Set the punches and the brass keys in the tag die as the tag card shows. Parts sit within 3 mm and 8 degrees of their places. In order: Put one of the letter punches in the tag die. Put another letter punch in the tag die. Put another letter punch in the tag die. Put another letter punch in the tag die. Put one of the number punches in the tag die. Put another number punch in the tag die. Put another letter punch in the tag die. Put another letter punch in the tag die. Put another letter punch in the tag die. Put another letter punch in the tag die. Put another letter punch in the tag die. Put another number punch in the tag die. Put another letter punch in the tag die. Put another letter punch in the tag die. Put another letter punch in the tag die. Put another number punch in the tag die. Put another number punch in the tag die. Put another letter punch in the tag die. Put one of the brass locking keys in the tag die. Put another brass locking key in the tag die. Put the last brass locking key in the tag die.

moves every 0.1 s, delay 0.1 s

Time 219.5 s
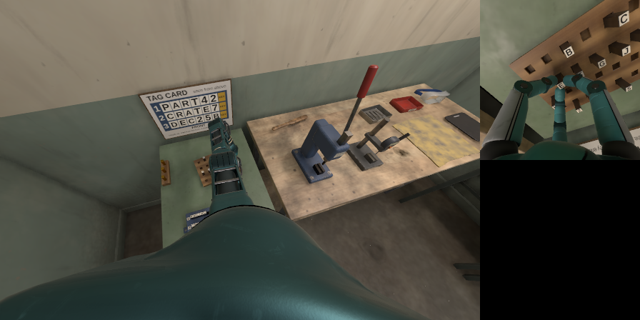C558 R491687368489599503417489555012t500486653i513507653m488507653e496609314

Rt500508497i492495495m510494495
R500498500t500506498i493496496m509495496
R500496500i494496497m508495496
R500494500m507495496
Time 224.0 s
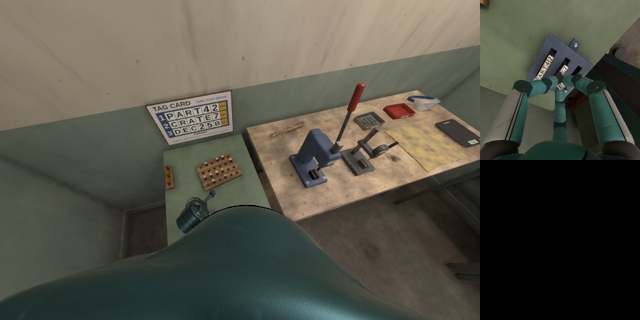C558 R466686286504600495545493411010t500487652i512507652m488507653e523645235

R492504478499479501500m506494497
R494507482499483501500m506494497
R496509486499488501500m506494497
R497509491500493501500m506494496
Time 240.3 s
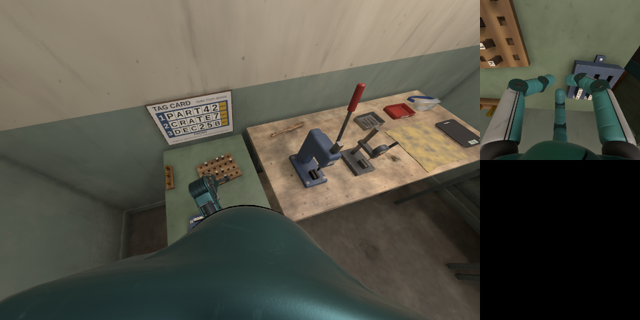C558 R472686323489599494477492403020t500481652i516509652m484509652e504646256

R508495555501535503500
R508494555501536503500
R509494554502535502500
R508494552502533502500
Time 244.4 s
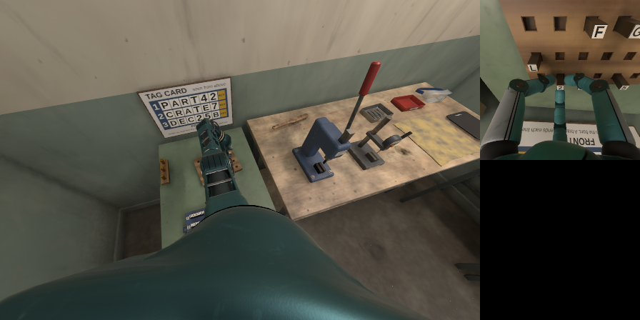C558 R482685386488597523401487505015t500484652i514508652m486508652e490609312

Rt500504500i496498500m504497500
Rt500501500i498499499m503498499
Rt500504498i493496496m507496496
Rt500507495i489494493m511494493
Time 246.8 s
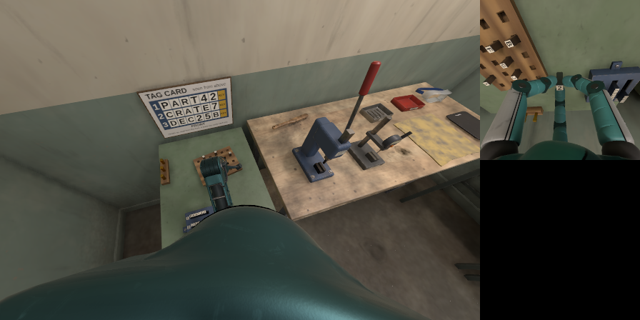C558 R480673326482598495477491403010t500485652i512507652m489506652e506646256

R500521495i498496498m501498499
R500518499500499500500i497496498m501498499
R500513500i497496498m501498499
R500509500i497496498m501498499
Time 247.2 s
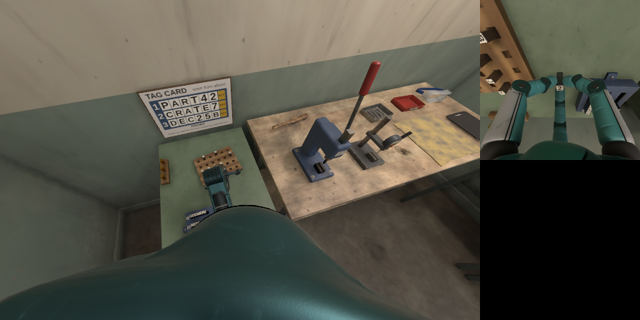C558 R480681324482598493483490402011t500485652i512507652m489507652e508646252

Ri497496498m502498499
R500501500i497496498m502498499
Ri497496498m501498499
Ri497496498m501498499
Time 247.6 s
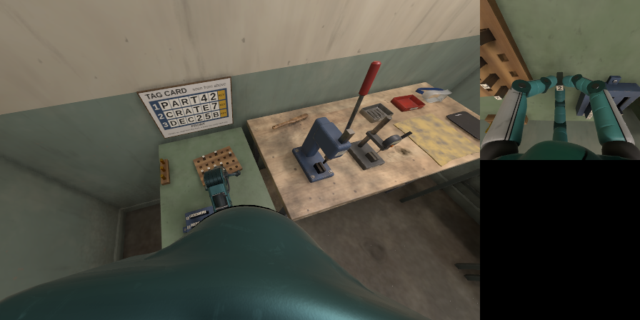C558 R480683324482598494482490402011t500485652i512507652m489507652e508646252

Ri497496498m501498499
R500503499500503501500i497496498m501498499
R500506499501506501500i497496498m501498499
R500507499t500505498i497496498m502498499
R499507499500502500500i497496498m502498499
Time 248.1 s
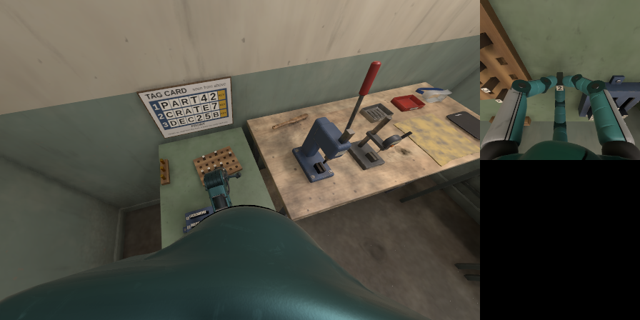C558 R480685324481598495477491403011t500485652i512507652m488507652e508646250

R500506500i497495498m502498499
R500504500500500500500i497495498m502497499
R500502500i497495498m502497499
R500502500i496495498m502497499
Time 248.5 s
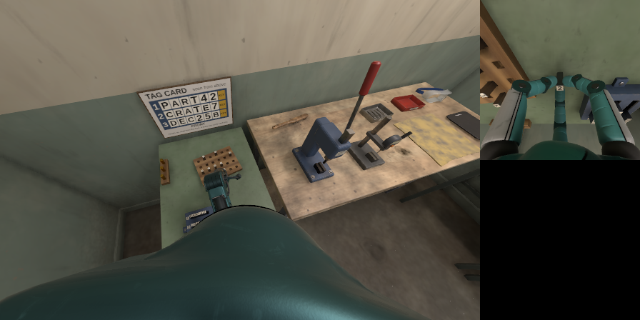C558 R479687324481598495477491403011t500486652i512507652m489507652e509646250

Ri496495498m502497499
Ri497495498m502497499
Ri497495498m502497499
Ri497495498m502497499
Rt500504498i497496498m501498499
Rt500502499i499498499m500499499
Rt500499500i501500500m499500500
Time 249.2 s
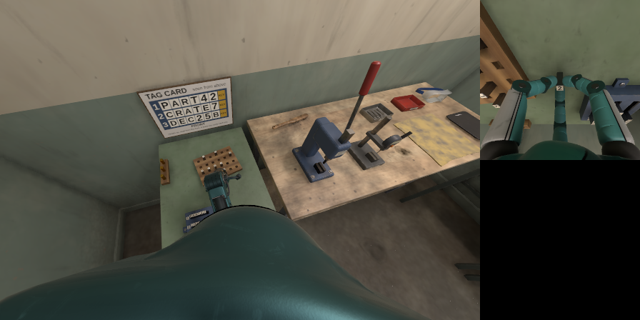C558 R479687324481598495477491403011t500485652i512507652m489507652e509646250

Rt500499500i501501500m499501500
Rt500498500i502501500m498501500
Rt500498500i502501500m498501500
Rt500498500m498501500
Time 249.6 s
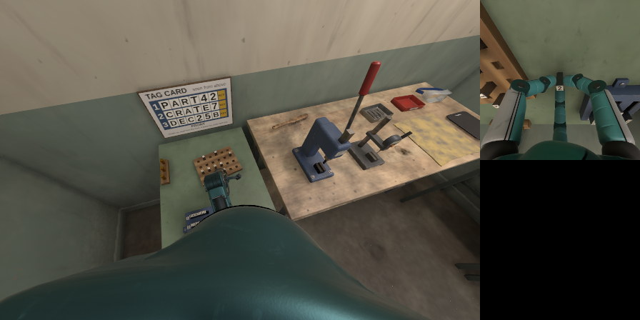C558 R480687324481598495477491403015t500483652i514508652m487507652e509646250

Rt500499500i502501500m498501500
Rm498501500
R500496500
R500492500500501500500
R499487500500504497500t500499500
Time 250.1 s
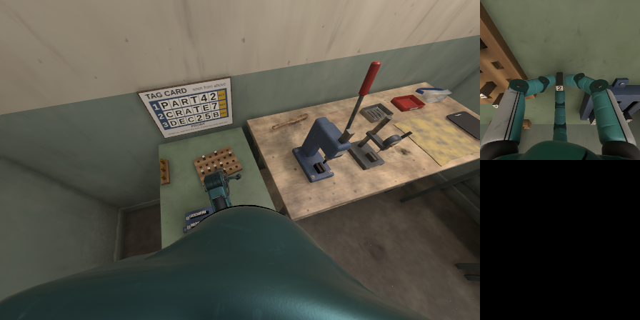C558 R480687324481598495477491403019t500482652i515509652m485509652e509646250

R499483500499509494500
R498486501498515490500
R497493502497518488500
R497498501497518488500
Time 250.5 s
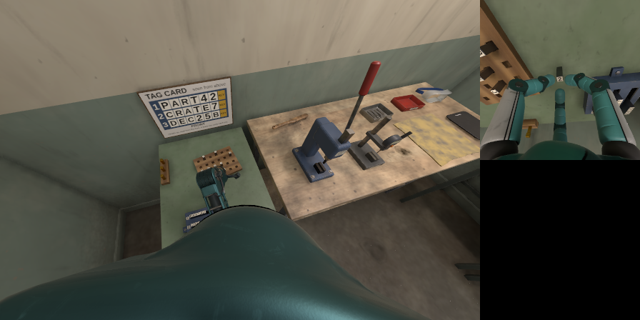C558 R479681324489599496463493407020t500481652i516509652m485509652e506646254

R498500501496516489500
R499500501496513492500
R499499501497510494500
R499500500498507496500
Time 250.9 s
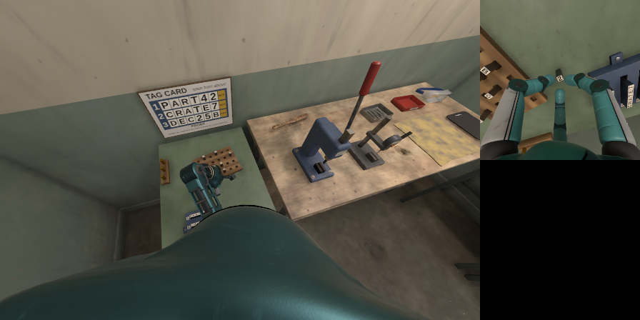C558 R479680324504600492439496421020t500481652i516509652m485509652e499644263

R499500500499504497500
hold
hold
R501500500499500500500
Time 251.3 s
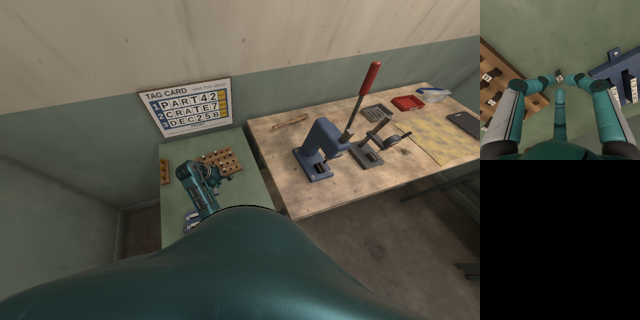C558 R479680324507599490435497424020t500481652i516509652m485509652e498643264

hold
hold
R500503500
R500507500
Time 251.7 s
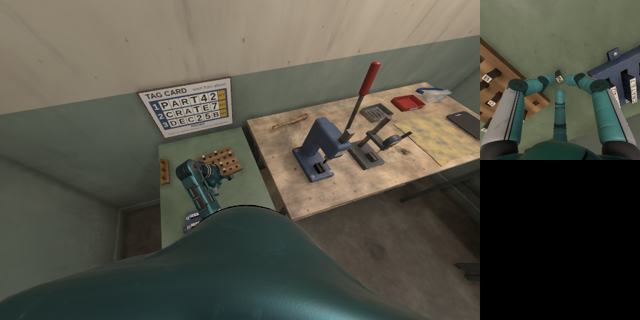C558 R479680324507599489435497424020t500481652i516509652m485509652e497643264

R501510500
R501511500
R500509500
R500507500t500502500i499499500m501500500
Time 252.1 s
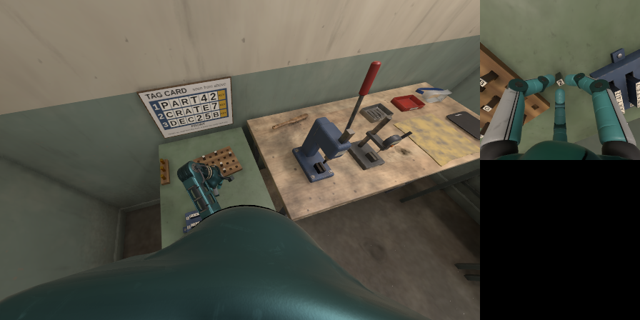C558 R479684324507599489435497424020t500481652i516509652m485509652e498644264

R500505500t500504500i496498500m503498500
R500504500t500504500
Rt500504500i496498500m503498500
Rt500504500i496498500m504498500
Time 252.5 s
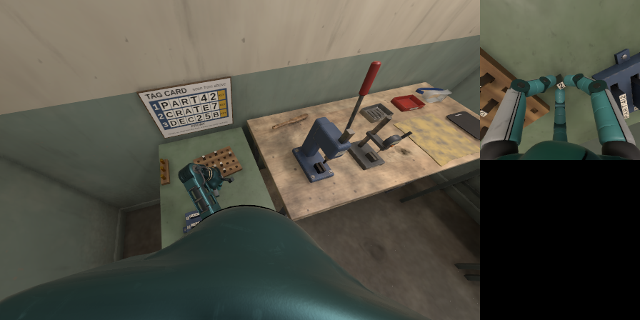C558 R479687324507599489435497424014t500485652i513507652m487508652e498644263

Rt500500499i499500500m501500500
Rt500503498i495497497m504497497
Rt500506497i491495495m508495495
R500497500t500507497i491495495m509495495
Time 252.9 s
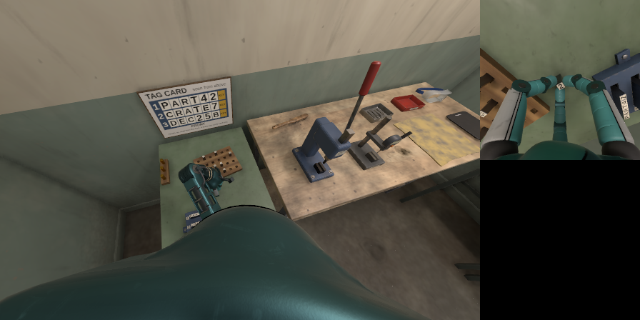C558 R479687324507599489435497424012t500486652i512507652m488507652e498644263

R500492500i492496496m507496496
R500484500t500505497i493496496
R500478500t500505498
R499471497500497500500t500504498i494497497m506496497
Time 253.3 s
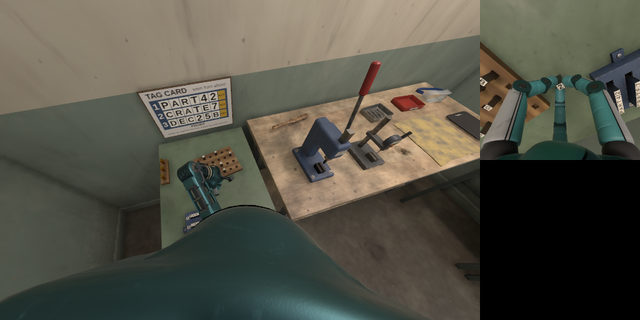C558 R479680324507599490435497424010t500486652i511506652m488507652e498643264

R498467493500493500500
R496473479500481500500
R493484464501469501500
R491493456501462502500m506496497
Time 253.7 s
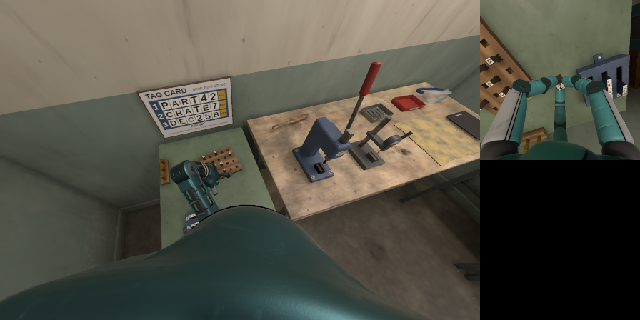C558 R477669315509599493459497409010t500486652i511506652m488507652e500645258

R491497455501460502500m506496497
R491499457500461502500i495497497m506496497
R491500460500463502500
R491500463500466502500
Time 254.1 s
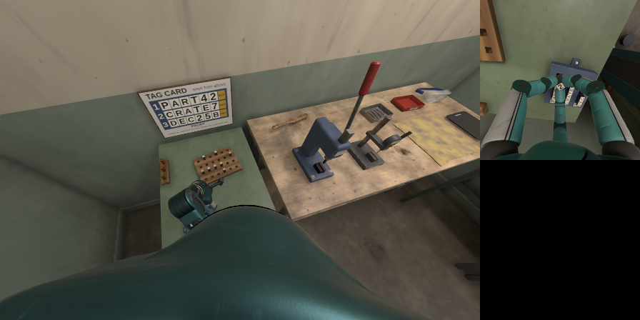C558 R473668297509600500516499401011t500486652i511507652m488507652e512647243

R492500466499469502500
R492501470499472502500
R492502474499475502500
R493504478499479501500
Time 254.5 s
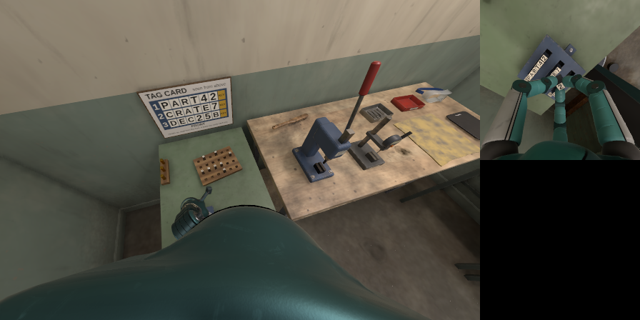C558 R470668284506600504556499417011t500486652i511507652m488507652e523645236

R493506483499483501500
R497507487499487501500
R502508489499491501500
R502507493
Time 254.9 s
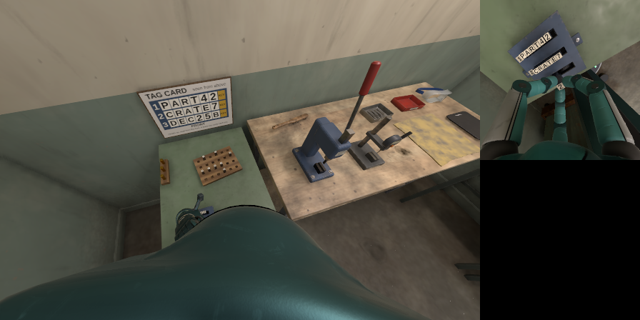C558 R468671278505600504571499430011t500486652i511507652m488507652e528644234

R501506497500498500500
R500504499
hold
hold
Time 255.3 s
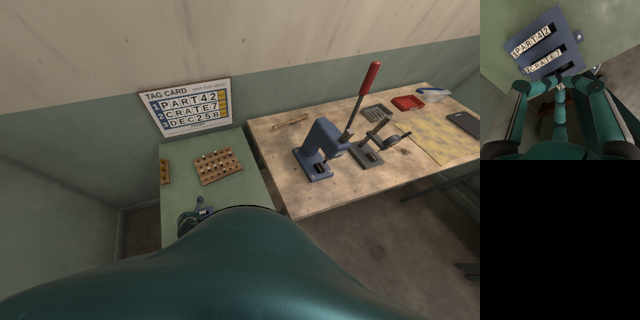C558 R469673277505600504573499432011t500486652i511507652m488507652e531643233

hold
R502503502498503505500
R504507503497504509500
R503510501
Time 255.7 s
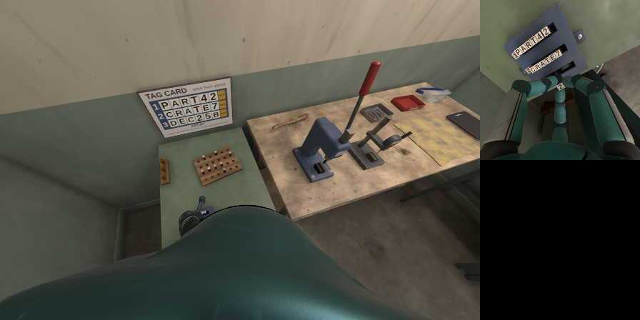C558 R469674277500600502571501430011t500486652i511507652m488507652e532643231

R501512499
R499513499501499500500
R499512500501498500500
R499511500m505496497
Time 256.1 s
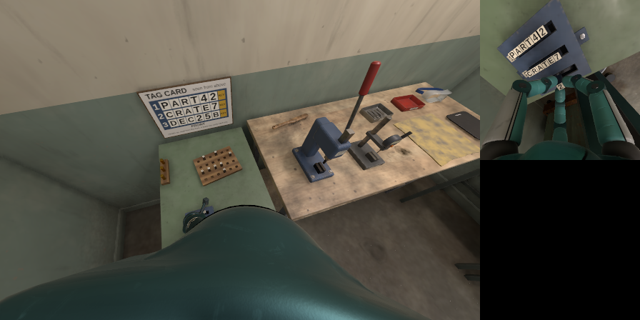C558 R469680277497600502572503430011t500486652i511507652m488507652e535641227

R499509500501499499500m505496497
R498507499501498499500m505496497
R497505499501497499500m505495497
R498504499m505495497
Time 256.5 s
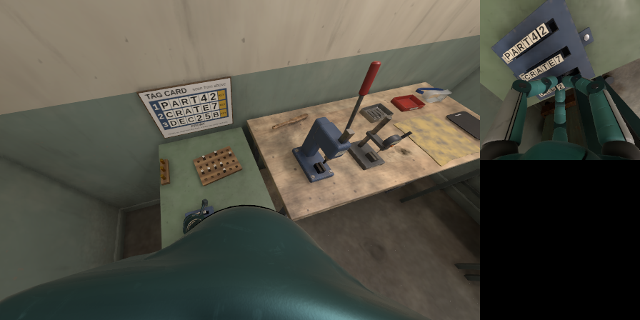C558 R468683277499600503574503433011t500486652i511507652m488507652e536641228

R499503500m505495497
R500502500m505495497
Rm505495497
Rm505495497
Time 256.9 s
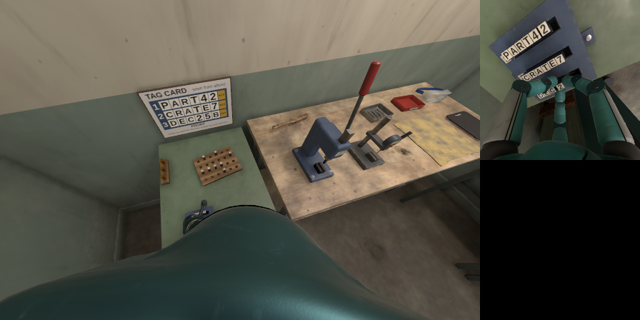C558 R468684277499600503574503433011t500486652i511506652m488507652e536641228

Rt500503499i496498498m504496498
Rt500502499i498499499m502497498
Rt500501500i499500500m501499500
Rt500499500i501500500m499500500
Rt500499500
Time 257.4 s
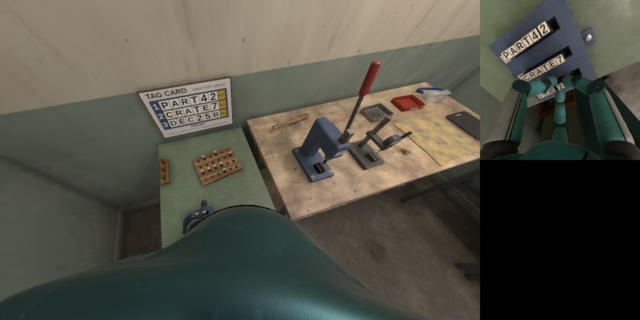C558 R468684277499600503574503433011t500486652i512507652m487507652e536641227

Rt500498500i502501500m498501500
hold
hold
Ri501501500
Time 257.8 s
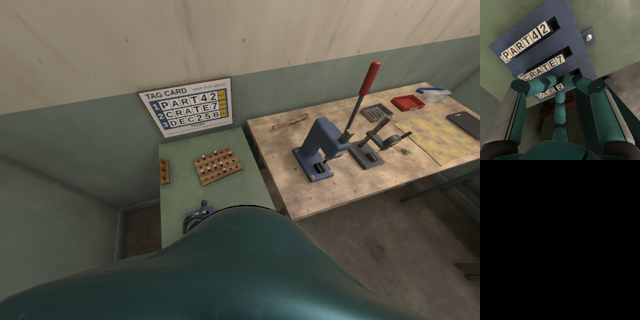C558 R468684277499600503574503433015t500484652i513508652m486508652e536641227

R500499500t500499500i502501500
R500495500500501500500m499501500
R500490500500502501500t500498500
R500483502499503501500
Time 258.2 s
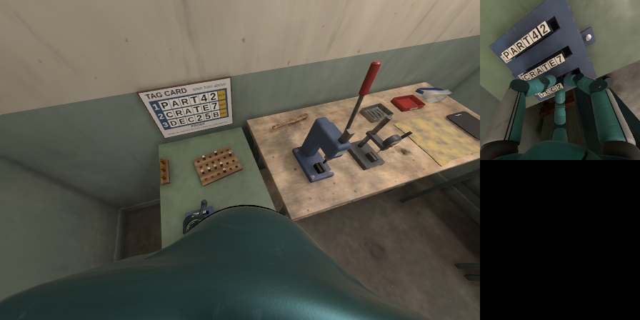C558 R468683277498600503573503432018t500483652i515509652m485509652e536641228

R500477506498506501500
R497479520498516501500i501500500
R496485535497526501500
R495492548496534501500
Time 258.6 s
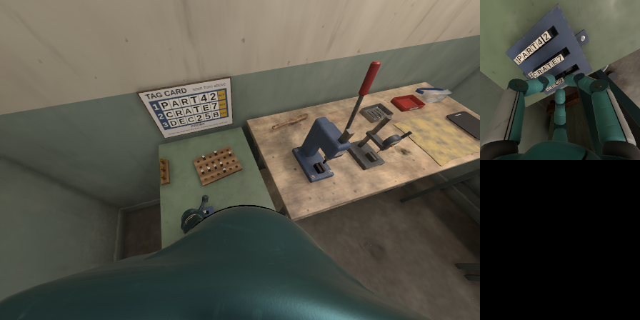C557 R468675281497600501564503424020t500481652i515509652m484509652e530643230

R494498554496538501500
R494501557496540502500
R494501557497541503500
R495500556498541503500
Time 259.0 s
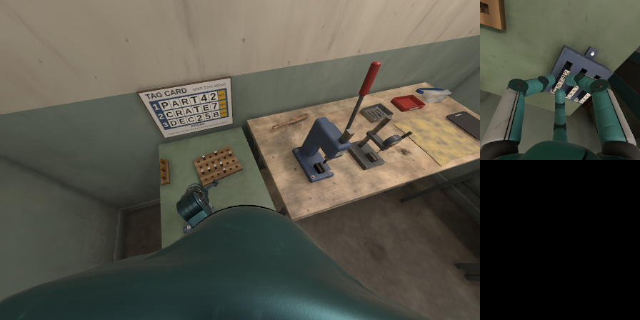C558 R465673306492600497507497400020t500481652i516509652m484509652e507646248

R494500556499541503500
R494501556500541504500
R494501555501540504500
R494501554501539504500
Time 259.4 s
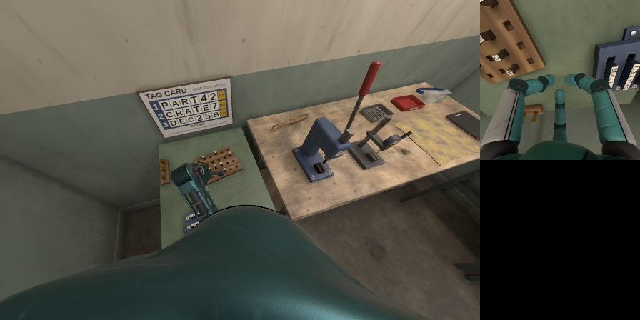C558 R463674327486599500454494411020t500481652i516509652m484509652e497644263

R494501553501538504500
R495500549502536503500
R495500545502533503500
R495500540502529503500
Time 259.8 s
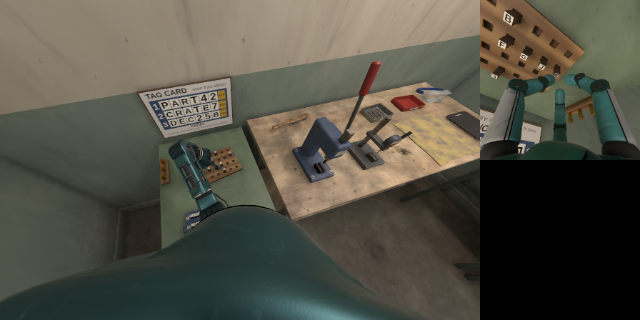C558 R460674351483598510414490451020t500481652i516509652m484509652e487634282

R496501535502526502500
R497503530502523501500
R497505525502519501500
R498507518502513501500
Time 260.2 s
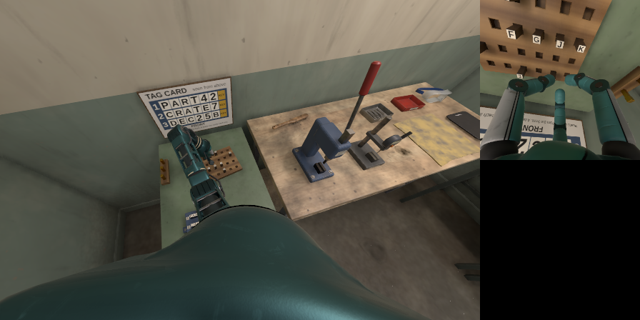C558 R458675368487597520401488492020t500481652i516509652m484509652e480620299

R499509512502509501500
R499508507501505501500
R499506503500502500500
R500504500500501500500
